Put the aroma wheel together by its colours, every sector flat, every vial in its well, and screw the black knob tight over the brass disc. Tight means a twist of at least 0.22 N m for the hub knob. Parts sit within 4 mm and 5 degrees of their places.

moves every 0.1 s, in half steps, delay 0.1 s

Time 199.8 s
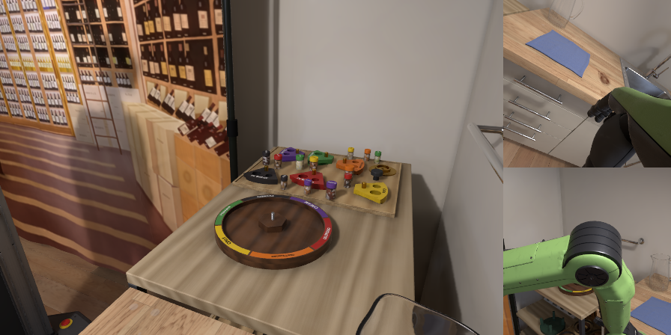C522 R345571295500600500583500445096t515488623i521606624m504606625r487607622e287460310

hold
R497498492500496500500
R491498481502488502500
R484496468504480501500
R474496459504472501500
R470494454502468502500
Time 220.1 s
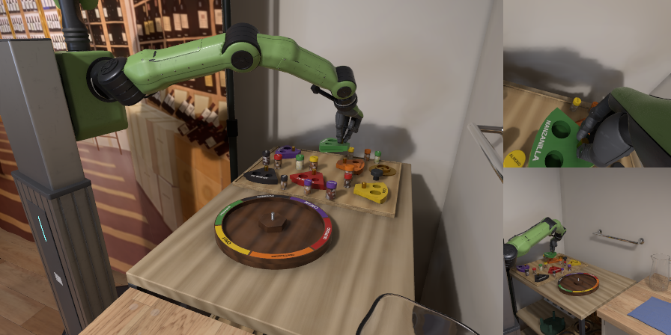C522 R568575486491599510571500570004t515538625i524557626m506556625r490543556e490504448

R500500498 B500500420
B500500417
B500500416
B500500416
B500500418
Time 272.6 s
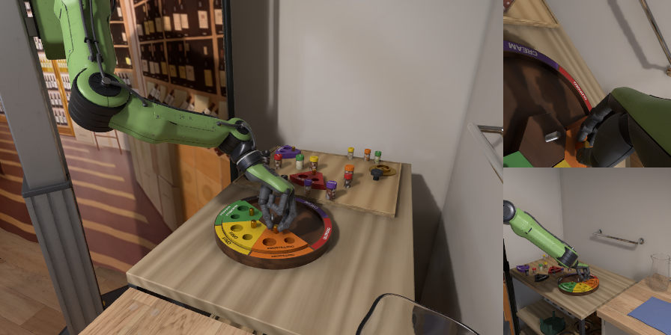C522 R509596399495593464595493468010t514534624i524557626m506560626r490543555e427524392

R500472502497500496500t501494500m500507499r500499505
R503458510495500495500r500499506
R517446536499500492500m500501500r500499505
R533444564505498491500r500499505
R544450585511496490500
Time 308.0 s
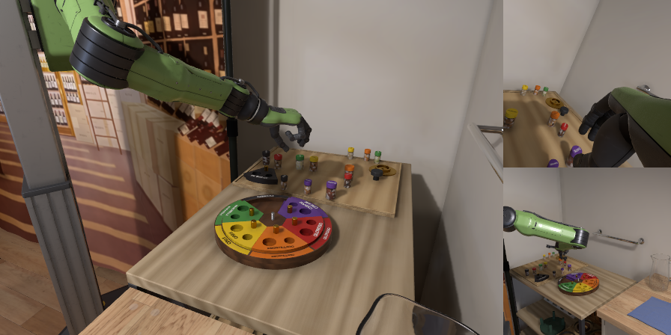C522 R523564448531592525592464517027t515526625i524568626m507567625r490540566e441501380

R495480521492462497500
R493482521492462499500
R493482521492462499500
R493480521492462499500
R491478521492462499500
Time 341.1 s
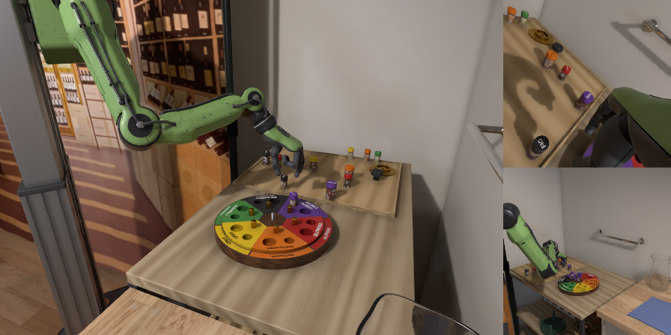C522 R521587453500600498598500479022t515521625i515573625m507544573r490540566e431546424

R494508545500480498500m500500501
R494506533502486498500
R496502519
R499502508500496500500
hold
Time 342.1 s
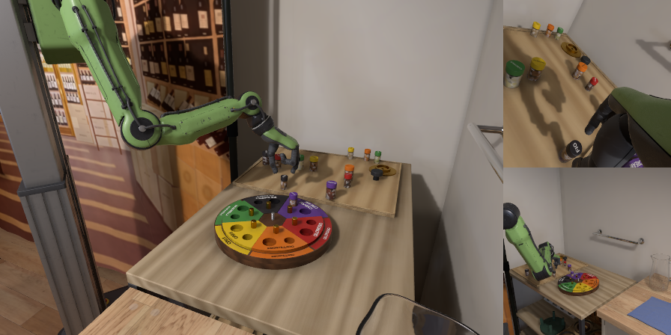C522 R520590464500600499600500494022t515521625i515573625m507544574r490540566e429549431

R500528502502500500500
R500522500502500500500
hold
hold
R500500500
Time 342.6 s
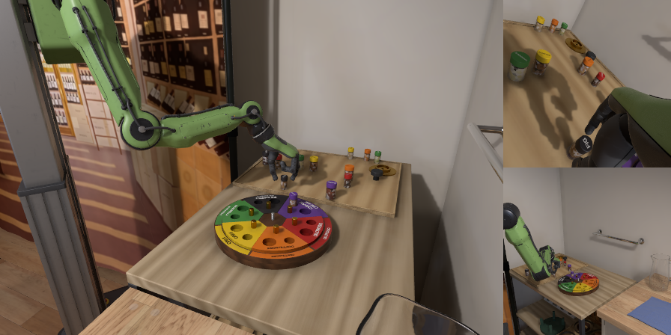C522 R520595464500600500600500495022t515521625i515573625m507544574r490540566e429549432

hold
Rt500505500i500496500
Rt500506500i500495500
Rt500506500i500495500
Rt500505500i500495500
Rt500505500i500495500
Rt500505500i500495500
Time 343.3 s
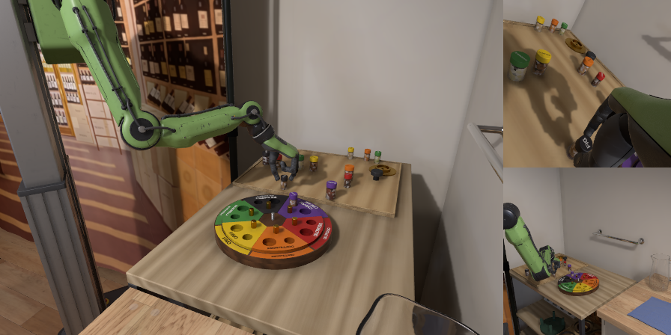C522 R520596464500600500600500495013t515528625i515567625m507544574r490540566e429549432

Rt500505500i500495500
Rt500503499i500497499
Rt500507498i501493498m500500498r500500498
Rt501510497i502490497m500500497r500500497
Rt501510497m500500497r500500497
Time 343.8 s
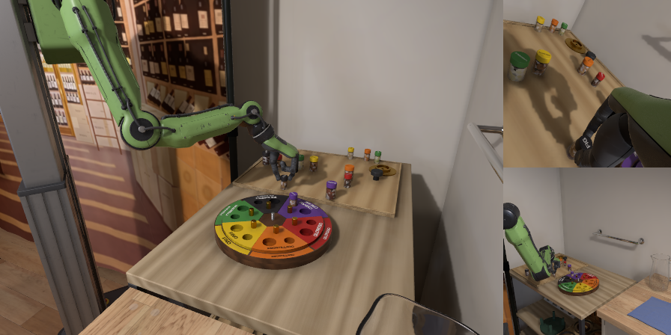C522 R520596464500600500600500495008t515531625i515564625m507544574r490540565e429549432

Rt501511497i501489497m500500497r500500497
R498496500i501489497m500500497r500500497
R495478495500502500500m500500497r500500497
R490458485500508500500
R477450463500518498500m500500497r500501497
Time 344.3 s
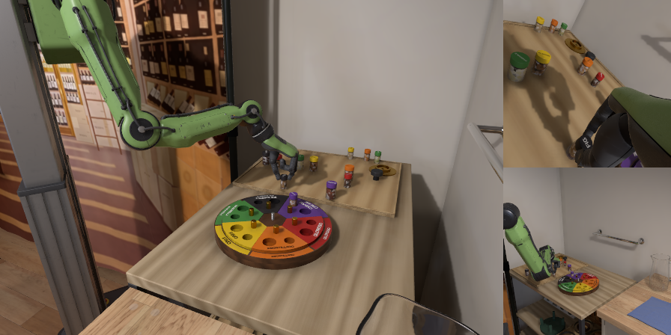C522 R519594464500600500600500495007t515532624i515563625m507544569r490540560e428549431

R462456441500526500500
R449464424500532500500m500500497
R447472418500534498500m500500497r500501499
R444482417498534498500
R447490422498532498500
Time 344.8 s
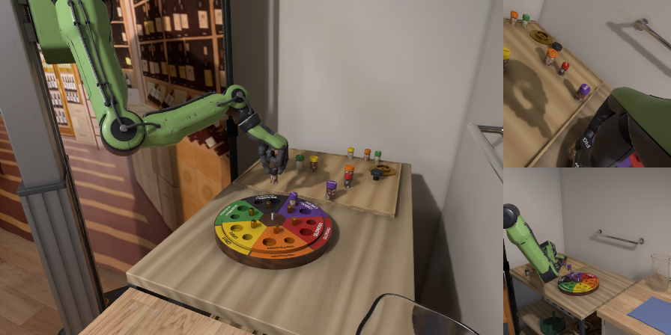C522 R510584449501600500596499472007t515532624i515563625m507544565r490541557e423546415

R455504433498526500500m499501499r500501499
R465516448498518500500
R480524470500510502500
R492528489
R500520500500500502500
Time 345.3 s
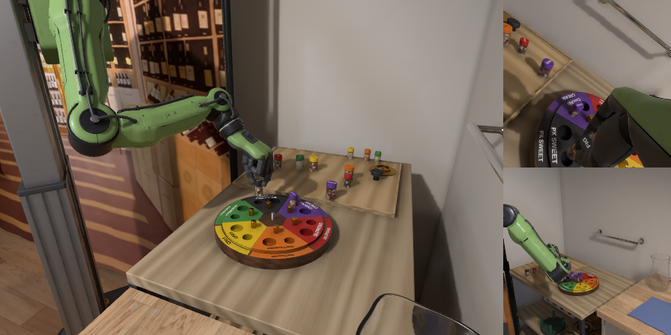C522 R499585434502600499589498454008t515532624i515563625m506545563r490543556e416539401

hold
R500500502
R500500500500500500500
hold
R498504502
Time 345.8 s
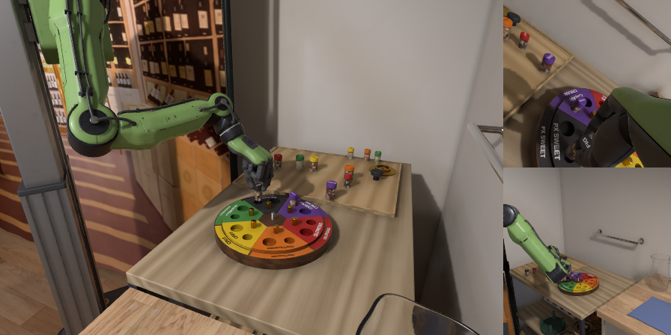C522 R499588433501600499589499454008t515532624i515563625m506545563r490543556e416540402

R498508502500498500500
R498510500
R500510500500498500500
R500512500500498502500
R500512500
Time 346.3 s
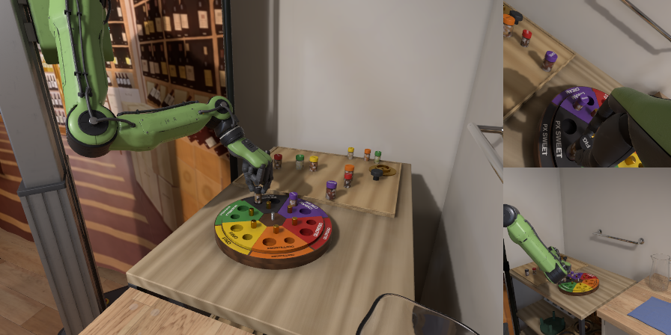C522 R499590434500600500589499455008t515532624i515563625m506545563r490543556e415540402

R500512500
R500510500500498500500
R500508502
hold
hold
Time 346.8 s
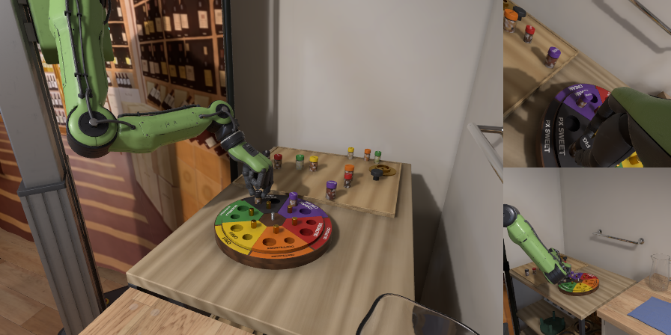C522 R499593434499600500590500456008t515532624i515563625m506545563r490543556e415541403

hold
R500498500t501506498i501494498
Rt500501500i500499500
R498494500t500499500i500501500
R500490500t500498500i500502500
R504474503498500498500t500497500i500503500
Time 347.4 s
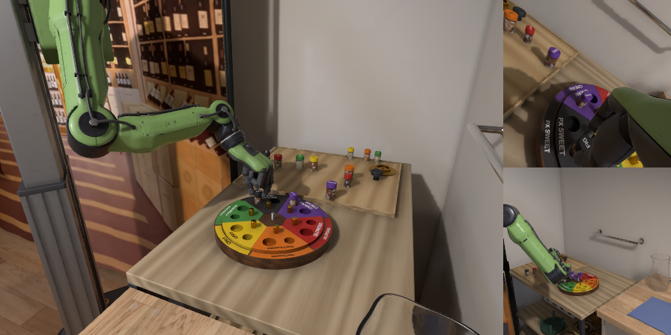C522 R499592434500600500590500456010t515530625i515565626m506545563r490543556e415541403

R515460506496498497500t500493500i500506500m500500502r500499502
R546458514492488497500t500488500i500510500r500499505
R582470521488480500500m500498507r500499505
R603486529486472502500m500498508r500499506
R611500532486470504500m500499507r500499505
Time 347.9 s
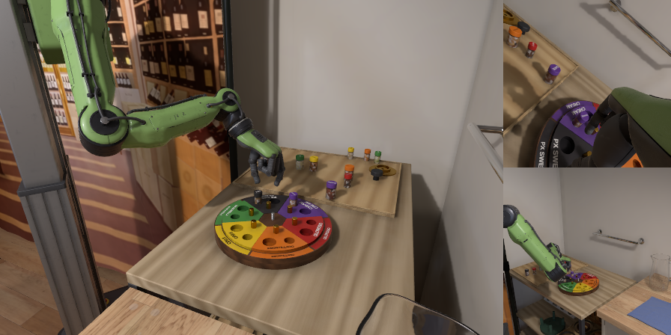C522 R508584436502600494593496463026t515519625i515575626m506544566r490542560e422541406

R609506530486468504500m500501504r500499504
R607510530486466504500
R601512529484464504500m500500501
R595512528486466504500m500500501
R580512524486470502500
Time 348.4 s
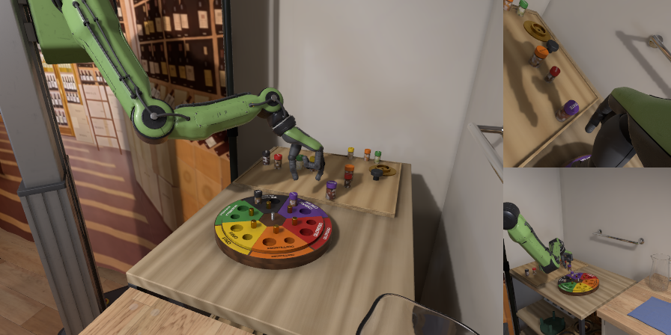C522 R535586443500598482600498491028t515517625i515576626m506544574r490540565e442542426

R565510520488474502500
R546508514492480499500
R532504510494486499500
R515502504
hold
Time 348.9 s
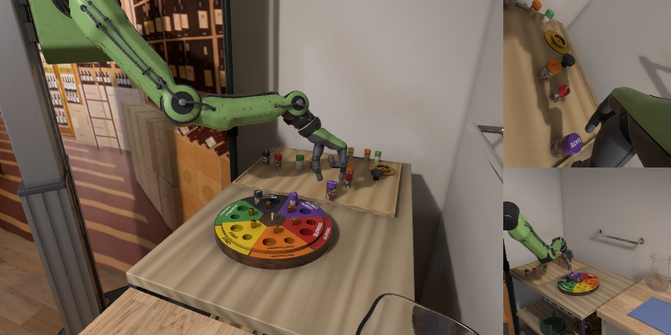C522 R551588448503596474599500512028t515517625i515576626m506544574r490540565e455535437

R498502500500500500500
R498500500
R498502500
R498508502
R499516504
R501520504502498500500
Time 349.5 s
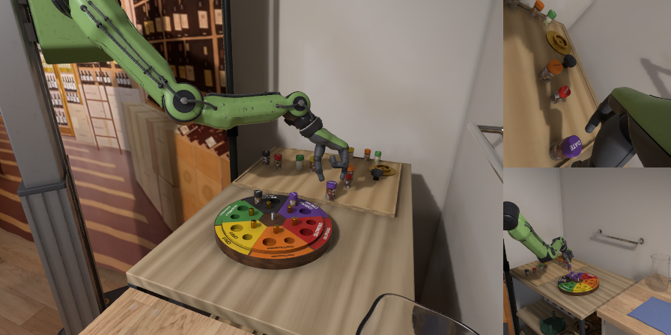C522 R551589448504596473599500513028t515517625i515576626m506544574r490540565e455535438

R500522502
R500520500
R500516500
R500508500
hold
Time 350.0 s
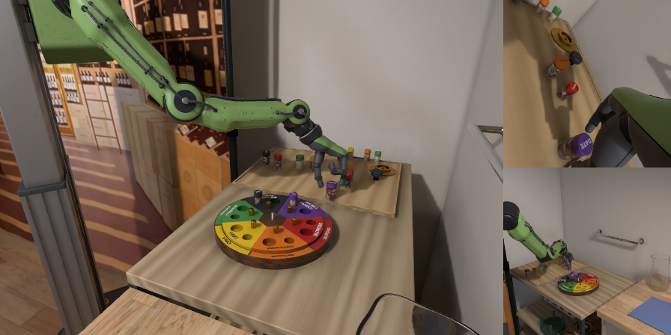C522 R552594448504597474599500514028t515517625i515576626m506544574r490540565e455535439

hold
Rt500505500i500495500
Rt500506500
Ri500495500
Rt500505500i500494500
Rt500505500i500494500
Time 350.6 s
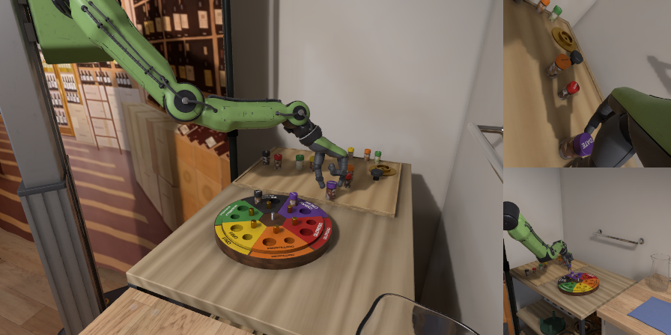C522 R552594448504597474599500514021t515522625i515572626m506544574r490540565e455535439

Rt500505500i500494500
Rt500505500i500494500
Rt500502499i500497499
Rt501507498i501493498m500500499r500500499
Rt501511497i501489497m500500497r500500497
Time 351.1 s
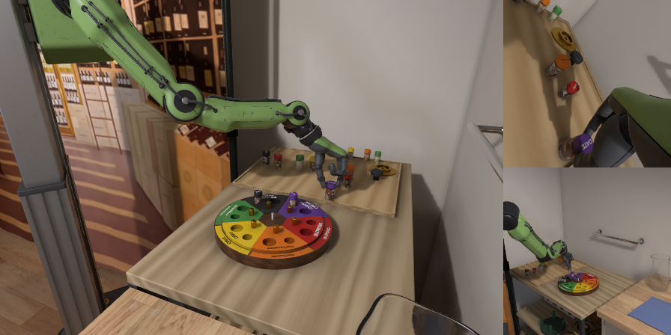C522 R552594448504597474599500514014t515526625i515566626m506544574r490540565e455535439

Ri501490497
Ri501489497m500500497r500500497
R498496500m500500497r500500497
R496478497500504500500m500500497
R488458487498508500500t501511497m500500497r500500497
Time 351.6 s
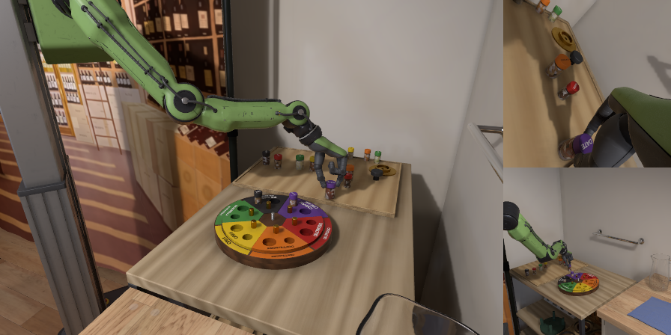C522 R551594448504597474599500514013t515527624i515565625m506544570r490540561e455535439

R473446463500518500500
R456448441500528500500m500500497r500501497
R444454425500534500500
R437462422498536500500m500500497
R435472420496536499500r500501499
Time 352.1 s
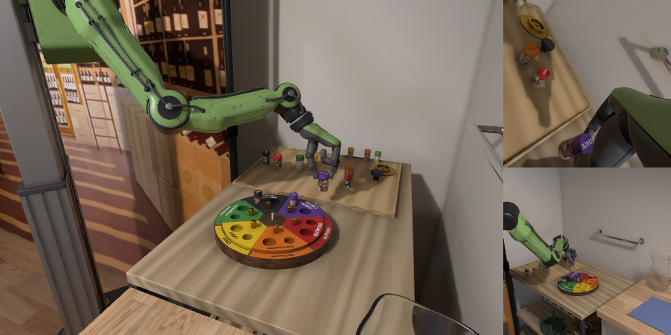C522 R541581436499596474600499493013t515527624i515565625m506544565r490541557e449537428

R438484426496532499500
R452510444498524498500t500510498m500501499r500501499
R469532464500514500500
R485542482502504502500
R495538495
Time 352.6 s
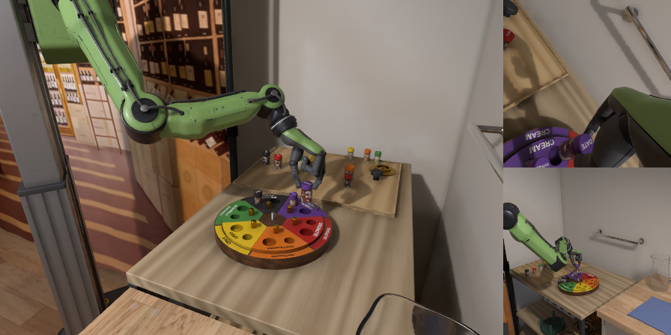C522 R529583421494596473596498472014t515527624i515565625m506545563r490543556e440537413

R500522502
R500508502500500502500
hold
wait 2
R502502500
R502506498
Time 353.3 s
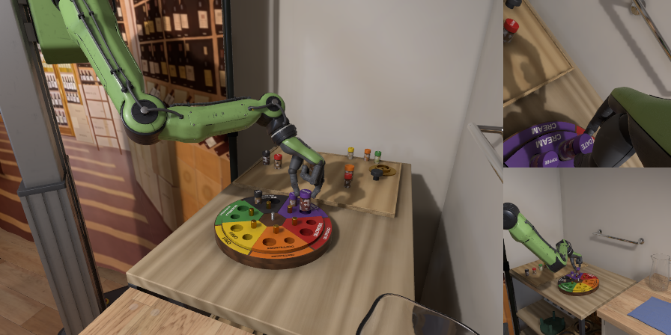C522 R529587421493596474596500473014t514527624i515565625m506545563r490543556e439538414

R500510498
R500510500
R500512500502502502500
R500512500
R500510500
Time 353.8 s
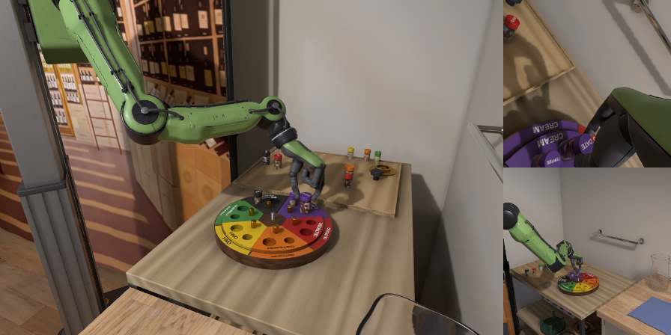C522 R529589421492596475596500472014t514527624i515565625m506545563r490543556e439538414

R500508500500498500500
hold
hold
R500500502
hold
Ri502491498r500501500
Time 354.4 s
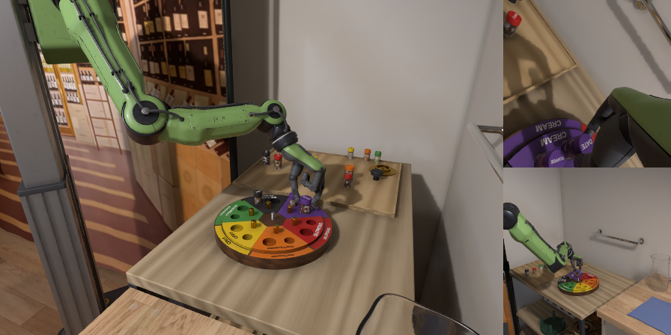C522 R529591421492597475596501473014t514527624i515565625m506545563r490543556e439539415

Rt500504499i501496499
R500496500t500499500i500501500r500499500
R500494500t500498500i499502500r500499500
R500492500t500497500i500503500
R499480504498500500500t500496500i500503500
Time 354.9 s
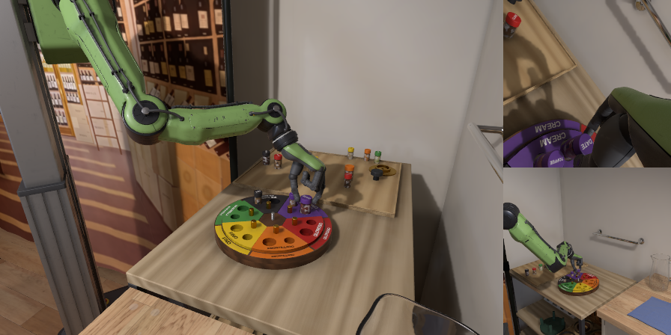C522 R529590421492597475596501473017t514525624i515568626m506545563r490542556e439539415

R499462508498500498500t500493500i500508500m500499504r500499503
R507454535500496498500m500500506r500499505
R513460569506488499500t501496500m500500506r500500507
R517476599510482503500m500500506r500499506
R517492611512480502500m500499505r500499505
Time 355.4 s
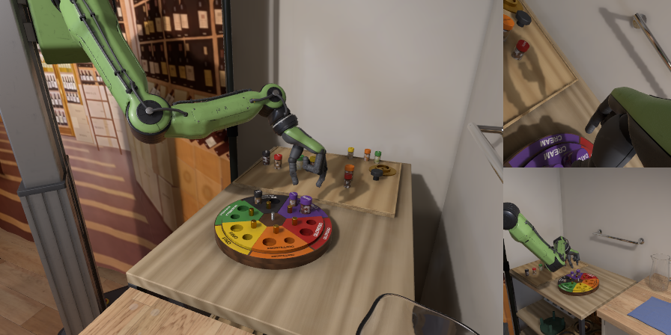C522 R531582430494597477598500478027t515518624i515576626m506544570r490541562e441539417

R515504613514478502500
R515508611514478502500
R513512611514478502500m500500501
R513512613512476500500
R511514616512476500500
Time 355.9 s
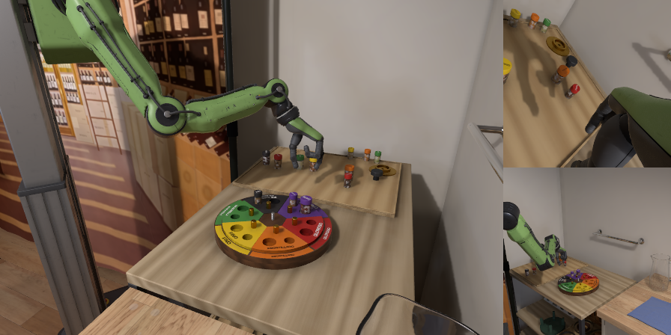C522 R535583459496599487600504497028t515517624i515576626m506543574r490540566e445542434

R511514616512476498500
R509516612510476499500
R506514608510476497500
R505510600508478497500
R502508589508480497500
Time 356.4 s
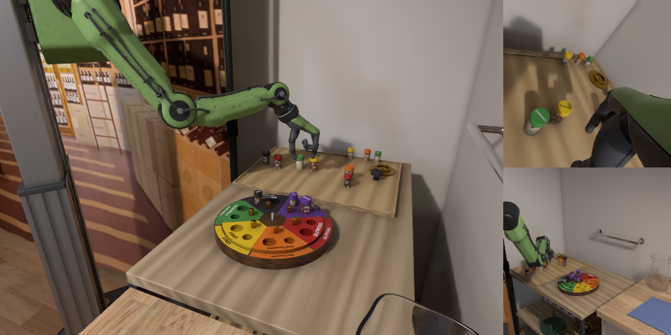C522 R537587487499600495598502519028t515517624i515576626m506543574r490540566e447542452

R501506568506486497500
R501506550504490497500
R500504530502494498500
hold
R498500502500500500500
